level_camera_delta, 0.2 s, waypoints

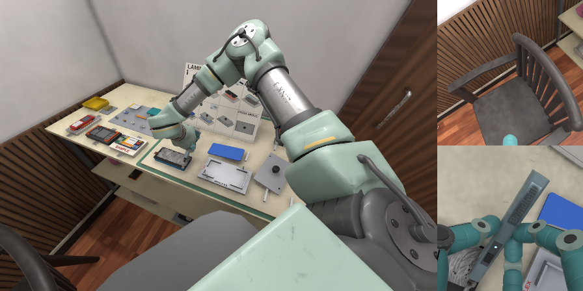R -108 483 473, 16 83 54, 93 5 -36, 9, tips 0 -19 146, 6 7 143, -6 7 144. L -588 242 -77, -60 58 55, 57 -16 80, 142, tips 0 82 147, 71 -41 147, -71 -41 147. Base. Head -33 47. Camera 577, 0 73 68, 100 0 0

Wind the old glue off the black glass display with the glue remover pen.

R511499499500501499491t500514494i492492494m508492494 L499500500500500500500 B500500500 E502499
